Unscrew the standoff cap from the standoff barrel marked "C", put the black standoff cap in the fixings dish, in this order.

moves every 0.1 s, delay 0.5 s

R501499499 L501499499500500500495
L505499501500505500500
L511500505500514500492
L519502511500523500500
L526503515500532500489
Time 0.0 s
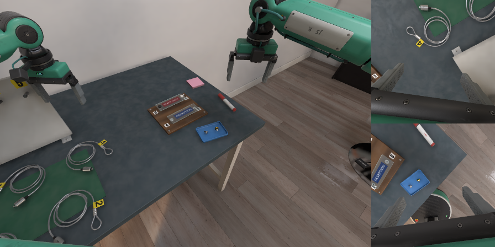C547 R551587381500600500600500493110e615544313 L403594363500600500400500509110e350553286

L531504518501538500500
L533504519501542500490e522498531
L535505519500544500500e523498530
L535505520500544500490e525500530
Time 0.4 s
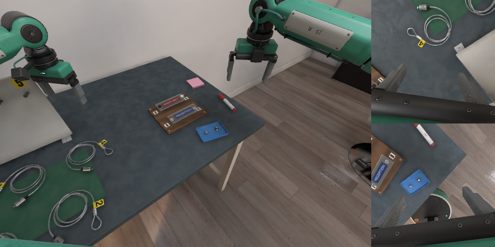C547 R551586381500600500600500493110e615544313 L407595365500600500404500528097e352553291

L534507520501544500500e527501530
L534507520501545500490
L534508519501545500500
L534509520501544500490
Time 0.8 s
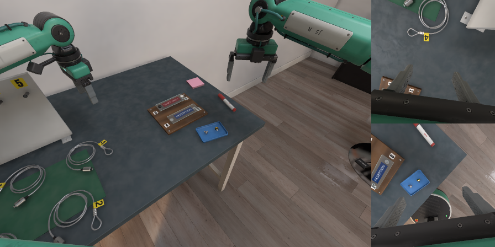C547 R551587381500600500600500493110e615544313 L421598374500600500438500579076e361552302

L534510520500544500500
L534511519500545500490e533502524
L533512519501545500500
L532513519501544500500
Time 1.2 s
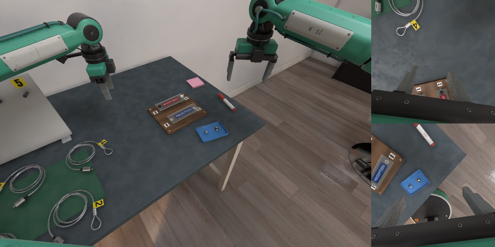C547 R551586381500600500600500493110e615543313 L435601383500600500501500600056e372553314

L531515518501544499500
L530518517501545499500
L528521517501545500500e534508516
L526525515501544500500
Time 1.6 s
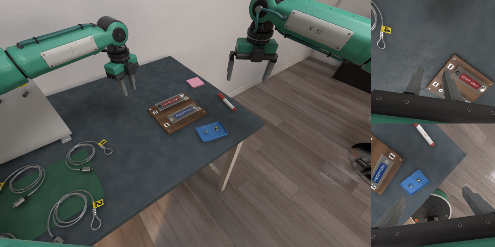C547 R551586381500600500600500493110e615543312 L450606392500600499563501577036e385554324

L521526512501541500500
L514527508500537500500
L508523504500530500500
L504518501501522499500
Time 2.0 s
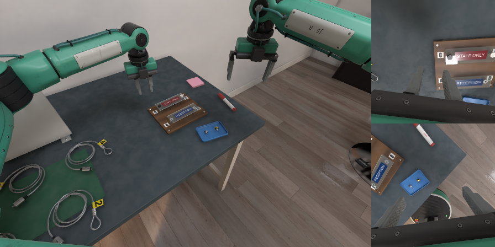C547 R551586381500600500600500493110e615543312 L463614400500600499598500521036e399558331

L501510500501513499500
L499503500
hold
hold
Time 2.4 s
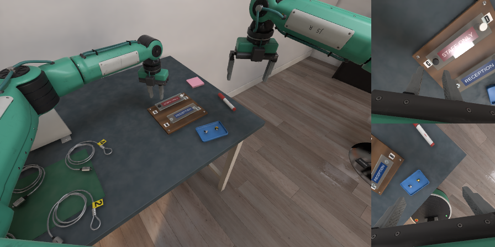C547 R551586381500600500600500493110e615543312 L470625404500600499594500466036e408564334

hold
hold
hold
L499498497e502496501
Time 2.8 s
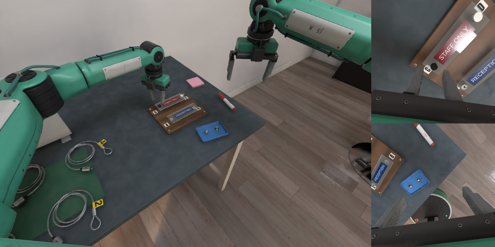C547 R551586381500600500600500493110e615543312 L470628404500600500590500455036e408566334

Le502496501
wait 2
L501500499500500500496
L501505499500502501500
L502510499500505501496
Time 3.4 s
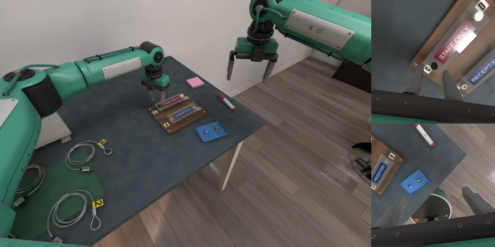C547 R551586381500600500600500493110e615543312 L470628404500600500590500456036e408565334

L502512499500506500500
L501511499500505500500
L500509499500504500500
L500507498500503500500
L500504498
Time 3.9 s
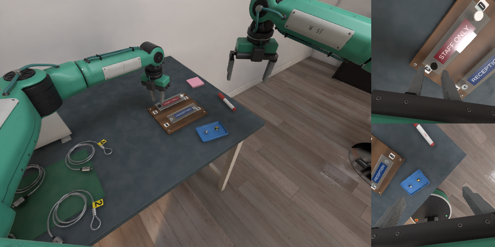C547 R551586381500600500600500493110e615543312 L470630404500600500589500454028e409566334

L500501499501501500500
hold
hold
L500499499500500500472
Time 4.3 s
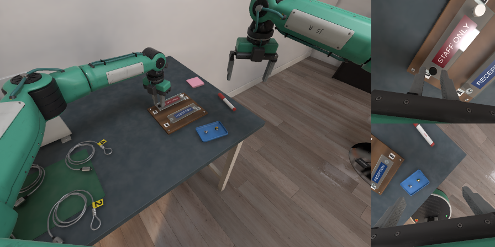C547 R551586381500600500600500493110e615543312 L471635404500600499585500447029e409568334

hold
hold
hold
hold
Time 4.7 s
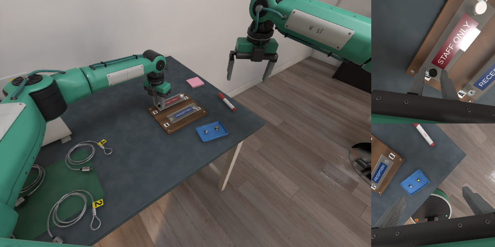C547 R551586381500600500600500493110e615543312 L471636404500600500584500446029e409568334

hold
L500499499500477500500
L500499499500454500500
L500499499500446500500e505502501
L500499499500446500500
L500499498500446500500
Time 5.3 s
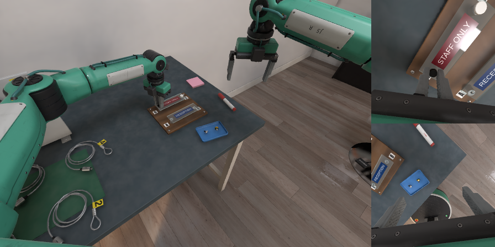C547 R551586381500600500600500493110e615543312 L471636404499600500584501446015e409568334

L500499498500445500500e503501501
L500499498500445500500
L500499499500445500500
L501499499500445500500
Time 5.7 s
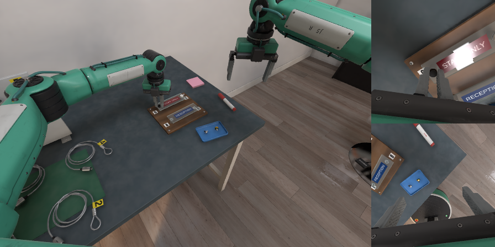C547 R551586381500600500600500493110e615543312 L471637404500600499600500508015e410570334

L501499499500446501500e504500500
L501499499500446500500
L501499499500445500500
L500499499500445500500
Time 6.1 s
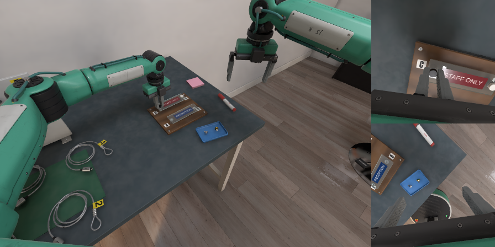C547 R551587381500600500600500493110e615544312 L471636404500600500562500579015e409571334

L500499499500445500500e504502501
L501499499500445500500
L501499499500445500500
L501499499500446500500e504503501
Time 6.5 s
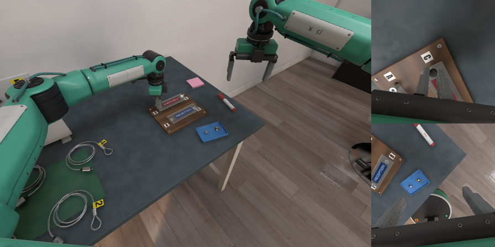C547 R551586381500600500600500493110e615544312 L471636404500600500484500599015e409571334

L500499499501446500500
L500499499501445500500e502500501
L500499499500445500500
L500499499500445500500
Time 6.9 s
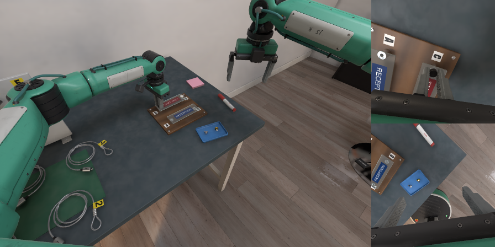C547 R551587381500600500600500493110e615544313 L471637404500600500417500555015e409573334

L500499499500445500500
L500499499500445500500e505503501
L500499499500446500500
L500499499500446500500
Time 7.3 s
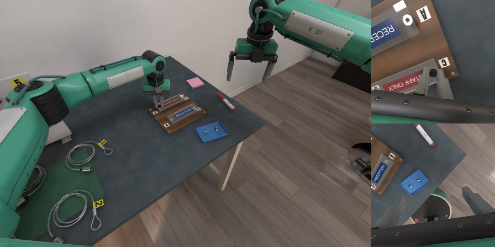C547 R551586381500600500600500493110e615543312 L471636404500600500403500476015e409572334

L500499499500445500500e504502501
L500499499500445500500
L500499499500449500500
L500499499500465500500
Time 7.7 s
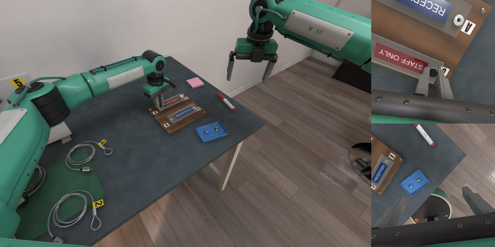C547 R551587381500600500600500493110e615544312 L471636404500600500452500413015e409574333

L500499499500486500515
L500499499500517500500
L500499499500542500500e504496502
L500499498500553500500
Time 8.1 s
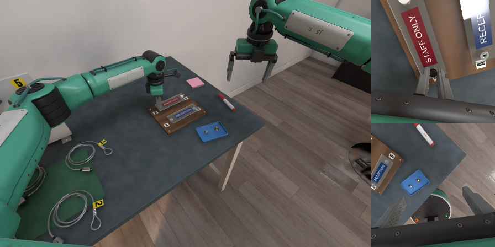C547 R551586381500600500600500493110e615543312 L471636404500600500531500405015e409575333

L500499499500555500500
L500500499500555500500e504498502
L500499499500555500500
L500498499500555500500
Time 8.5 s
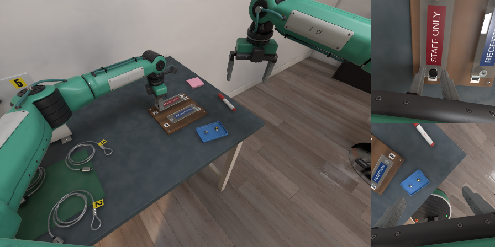C547 R551586381500600500600500493110e615543312 L471636404500600500532500405030e409575333

L499498499500555500500e503498501
L499499499500555500500
L500499499500555500500
L500499498500555500500e504498502
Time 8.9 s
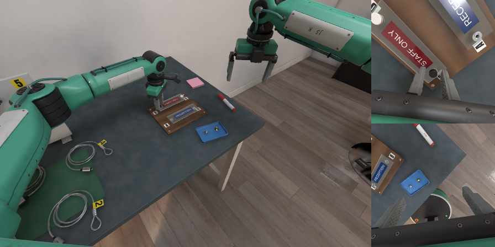C547 R551586381500600500600500493110e615544312 L471636404500600501452500412030e409573334

L500499499500555500500
L500499499500555500500
L500500498500555500500e505500502
L500499499500555500500
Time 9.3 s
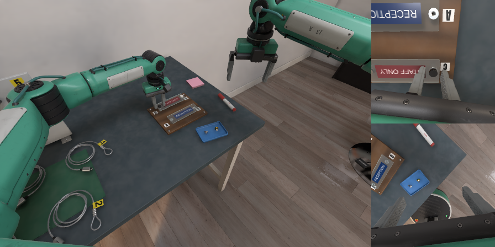C547 R551586381500600500600500493110e615544312 L471636404500600501403500477030e409573334

L499498499500555500500
L500499499500556500500e505498502
L500499499500555500500
L500499499500555500500
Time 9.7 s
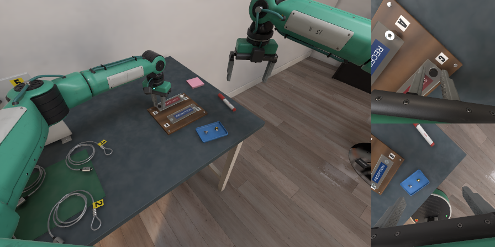C547 R551587381500600500600500493110e615543312 L471636404501600500417500556030e409572334

L500499498500555500500e504500501
L500499499500555500500
L500498499500555500500
L500499499500555500500e504499501
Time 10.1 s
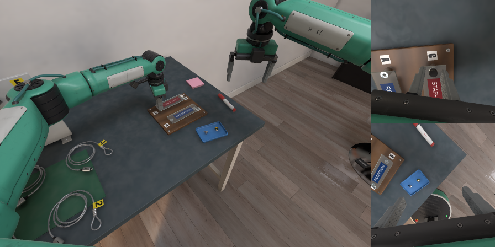C547 R551587381500600500600500493110e615544312 L471637404500600500486500599030e409571334

L500499499500555499500
L499498499500555499500
L499499499500555500500e504499501
L500499499501555500500
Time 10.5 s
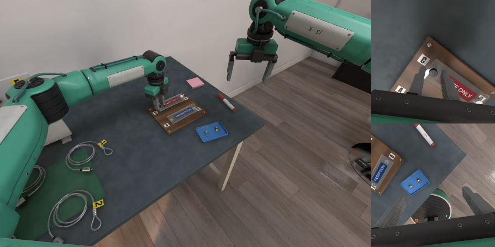C547 R551587381500600500600500493110e615544312 L471637404500600499564501577030e410571334

L500499499501551500470
L499500498500533500500
L500499499500513500500
L500498499500503500500
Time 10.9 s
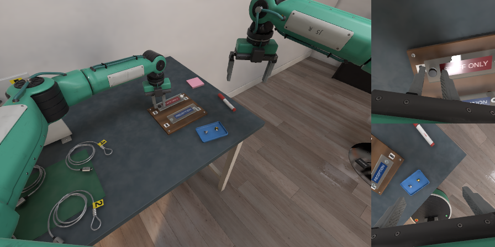C547 R551587381500600500600500493110e615543312 L471636404500600499600500505030e410570334

hold
hold
hold
hold
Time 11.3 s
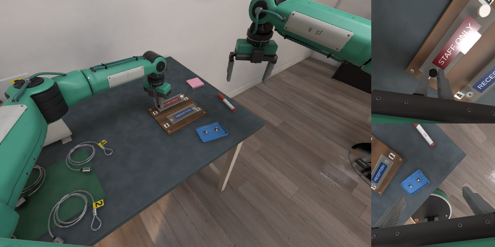C547 R551587381500600500600500493110e615544312 L471637404499600500585501447015e409570334

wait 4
L501498499500477500500e504497501
L501497499500454500500
L501498499500446500500
L500498499500446500500
L500498499501446500500e503500501
L500498499501445500500
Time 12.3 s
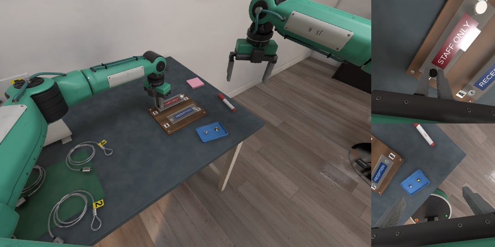C547 R551587381500600500600500493110e615544312 L471637404499600500587501450015e409569334

L501498499500445500500
L501497499500445500500
L501498499501446500500e504502501
L501498499501446500500
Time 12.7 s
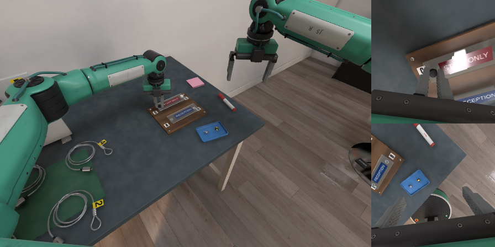C547 R551586381500600500600500493110e615543312 L471636404499600499596501528015e410570334

L501498499500445500500e503500500
L501498499500445500500
L501498499501445500500
L501498499501446500500e502501500
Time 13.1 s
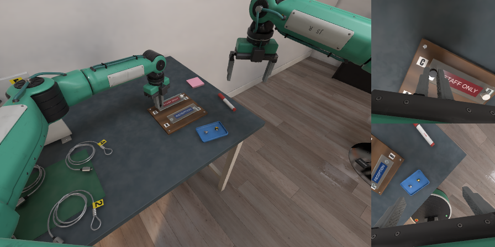C547 R551586381500600500600500493110e615543312 L471636404500600499544501590015e410570334

L501498499500446500500
L501498499500445500500
L501498499501445500500
L501498499501445500500e502500500
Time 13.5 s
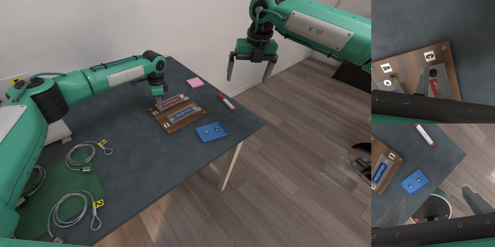C547 R551586381500600500600500493110e615543312 L471636404500600499464500593015e409571334

L500498499501446500500
L500498499500446500500
L501498499500445500500
L501498499501445500500e504502501
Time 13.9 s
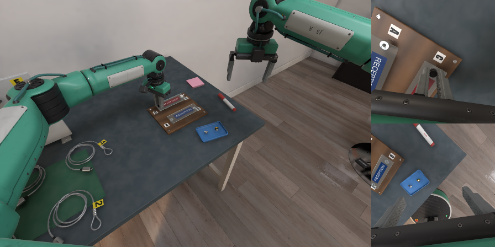C547 R551586381500600500600500493110e615543312 L471636404500600500407500537015e409572334

L501498499501446500500
L500498499500445500500
L500498499500445500500e504502501
L500498499500445500500
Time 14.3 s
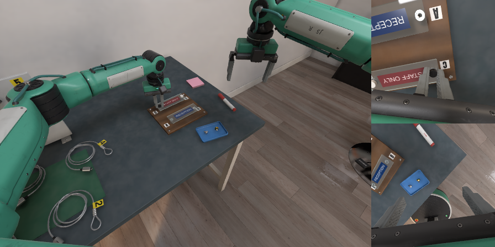C547 R551586381500600500600500493110e615543312 L471636404500600500410500457015e409573334

L501498499500445500500
L501498499500449500500
L501498499500465500500e504499501
L500498499500487500515
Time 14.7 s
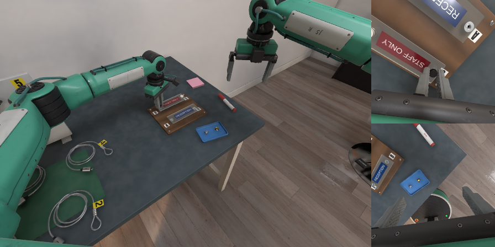C547 R551587381500600500600500493110e615544312 L471636404500600500471500404015e409574333

L500498499500517500500
L500498499500542500500
L500499499500553500500
L500499498500555500500e504498502
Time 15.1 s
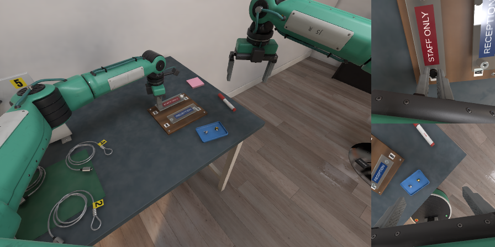C547 R551587381500600500600500493110e615544312 L471636404500600500545500411015e409574333

L500499498500555500500
L500499499500555500500
L499499499500555500500e504499502
L499499499500555500500
